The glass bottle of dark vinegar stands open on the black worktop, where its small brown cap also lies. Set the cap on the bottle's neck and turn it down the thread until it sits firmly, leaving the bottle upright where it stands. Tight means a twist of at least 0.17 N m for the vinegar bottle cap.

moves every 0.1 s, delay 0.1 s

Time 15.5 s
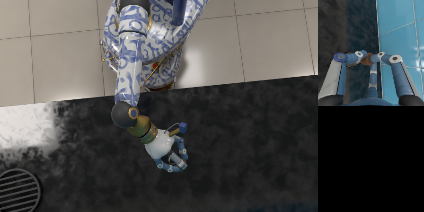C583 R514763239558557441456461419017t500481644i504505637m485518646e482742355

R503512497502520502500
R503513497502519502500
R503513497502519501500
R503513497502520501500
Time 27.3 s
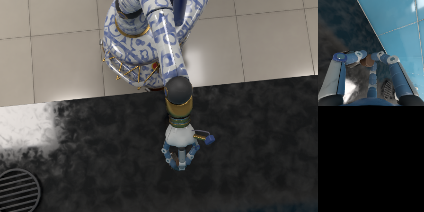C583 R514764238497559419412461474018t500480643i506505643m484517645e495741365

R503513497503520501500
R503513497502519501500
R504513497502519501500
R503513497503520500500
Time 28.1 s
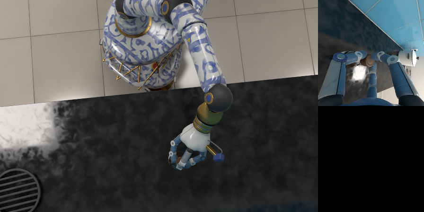C583 R514763238458559431410461521018t500480643i506505643m484517645e515756352

R502513497502509500500
hold
hold
hold
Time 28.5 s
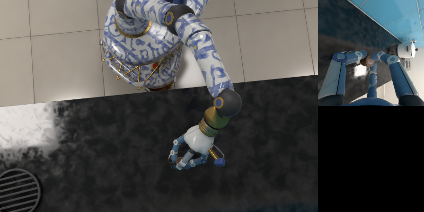C583 R513763238453559434412461528018t500480643i506505643m484517645e516759348

R502506497503499499500
R502501498503498499500
R501500499502498500500
hold
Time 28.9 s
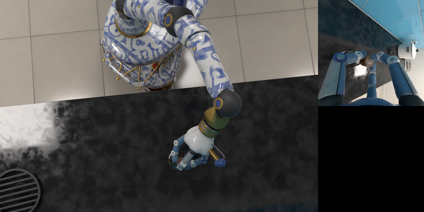C583 R514763238454560434412460525017t500480644i504504643m483515645e515759347

hold
Ri470481470
Rt500509495i484490488m520485487
Rt500482500i509505500m490506499
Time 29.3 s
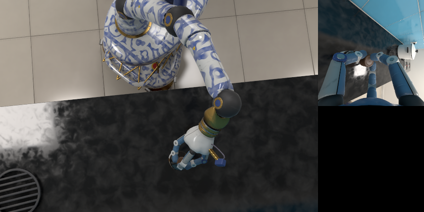C583 R514763238454560434412460525017t500479644i504504643m483515645e515759347

Rt500484499m491505498
Rt500484498i508507499m492506497
Rt500496500i510508501m489507499
Rt500505501i508505503m488506501
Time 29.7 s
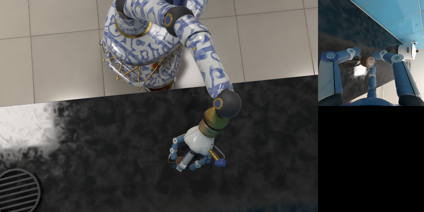C583 R514763238455560435412460525043t500462643i513510642m474521643e515759347

Rt500506503i504501504m495500503
Rm501496503
Rt500500502i499497502m504494502
Rm503495501
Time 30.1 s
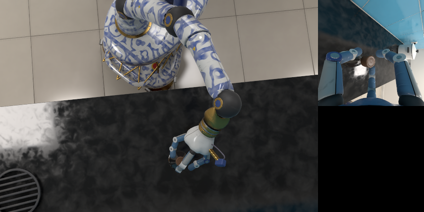C583 R514763238455561435412460525044t500467646i518511646m469520646e515759347

Rt500499501
hold
hold
R499500500500495500500
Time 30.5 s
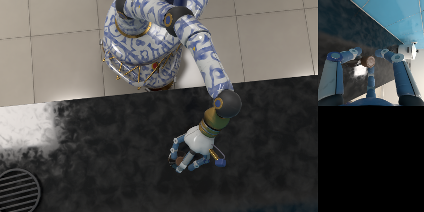C583 R514763238455561435412460525042t500466646i517510647m471518646e515759347

R498499501500490500500
R498498502500486500500
R498498501500483499500
R497499502500482499500
